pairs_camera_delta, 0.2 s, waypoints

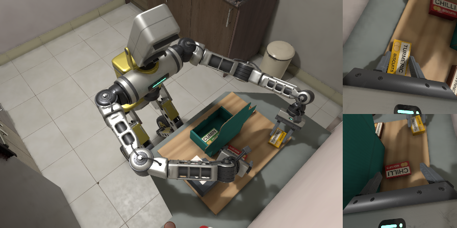R 277 174 1001, 45 -11 89, 80 50 -34, 104. L 489 103 1101, -33 83 45, -79 -50 35, 48. Base. Camera 1025, -3 -54 -84

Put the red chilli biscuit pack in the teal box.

L: position x=+0 y=-3 z=-3 grip=-3 | base forward=+0 left=+0 turn_left=+0.0
